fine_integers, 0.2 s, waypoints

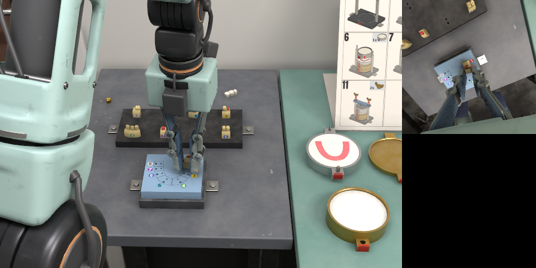R 431 -8 67, -1 0 -100, 4 -100 0, 15. Base. Camera -218 -236 701, 73 23 -65, 27 -96 -3
43063,-823,6683,31405,642,-105,1526,0,0,0

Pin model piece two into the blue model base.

43062,-823,6212,31404,642,-120,863,-18,0,0
